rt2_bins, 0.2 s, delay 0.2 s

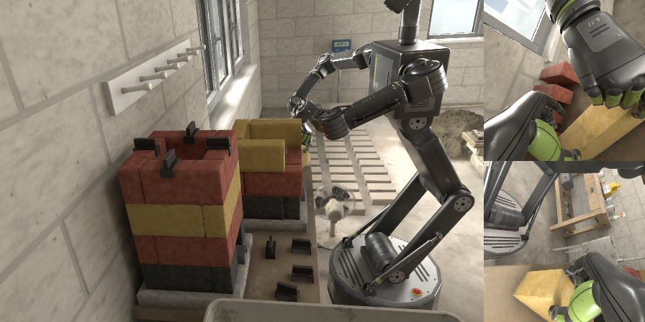R 373 -215 93, 36 28 -89, -60 80 1, 32, tips 17 15 124, 17 78 126, 6 45 63, -10 42 56, -22 42 51. L 455 -153 139, 21 15 -97, -59 81 0, 42, tips 15 -8 124, 15 -86 126, 6 -43 74, -10 -40 66, -21 -39 60. Base. Camera 658 1339 813, 0 -90 -44, -100 4 -7

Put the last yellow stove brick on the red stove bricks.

0 128 128 128 128 128 128 211 128 128 128 128 128 128 128 128 128 128 128 128 128 128 128 128 128 122 128 128 130 144 128 128 128 128 128 128 128 128 128 128 128 128 128 128 128 128 128 128
